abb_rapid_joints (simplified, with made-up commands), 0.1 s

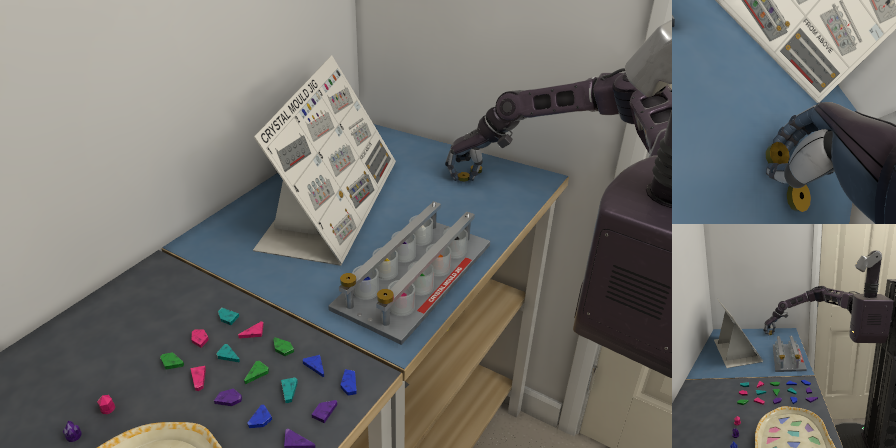R joints 96 62 -118 71 118 -36 -28, 570 -375 14, 0 -1 -100, 91 40 -1, 20, tips 12 22 104, 20 55 105, 5 55 105, -8 34 50, -18 33 45. Torso joints 613. Base. Camera -94 720 759, 58 -58 -57, -73 -68 -6
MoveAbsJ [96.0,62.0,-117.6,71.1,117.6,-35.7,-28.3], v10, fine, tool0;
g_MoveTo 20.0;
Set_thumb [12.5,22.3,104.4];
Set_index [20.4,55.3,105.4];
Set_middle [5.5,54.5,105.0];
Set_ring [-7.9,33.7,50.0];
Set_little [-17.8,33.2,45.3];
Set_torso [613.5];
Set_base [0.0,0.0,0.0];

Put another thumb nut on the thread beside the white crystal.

MoveAbsJ [101.6,62.6,-118.9,72.4,119.3,-40.5,-30.7], v300, fine, tool0;
g_MoveTo 5.4;
Set_thumb [14.4,35.4,101.3];
Set_index [19.2,47.6,103.3];
Set_middle [5.2,49.5,103.2];
Set_ring [-8.0,34.2,48.4];
Set_little [-17.3,33.2,44.5];
Set_torso [614.4];
Set_base [0.0,0.1,0.0];
